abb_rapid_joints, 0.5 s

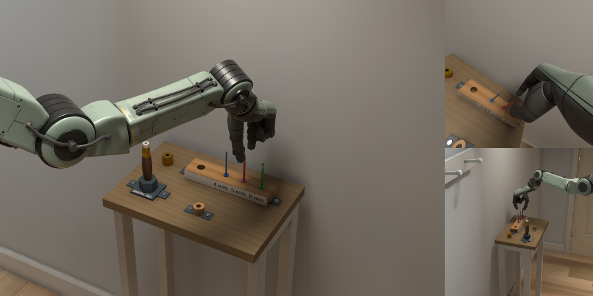R joints 33 42 51 18 -60 -31, 743 -342 118, 0 0 -100, 99 -10 0, 18, tips 19 30 148, 20 82 150, 8 52 89, -14 48 79. Torso joints 712. Camera -495 -789 1044, 76 31 -58, 38 -92 1
MoveAbsJ [32.8,41.8,50.9,18.1,-60.3,-31.4], vmax, fine, tool0;
g_MoveTo 17.8;
Set_thumb [19.2,30.3,148.5];
Set_index [20.3,82.0,150.4];
Set_middle [7.8,52.3,89.4];
Set_ring [-13.7,48.2,79.4];
Set_torso [712.2];

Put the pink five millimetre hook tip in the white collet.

MoveAbsJ [32.7,42.3,45.7,18.9,-55.7,-33.1], vmax, fine, tool0;
g_MoveTo 9.3;
Set_thumb [19.3,35.7,148.5];
Set_index [20.9,73.6,150.5];
Set_middle [7.7,52.3,89.6];
Set_ring [-13.7,48.1,79.4];
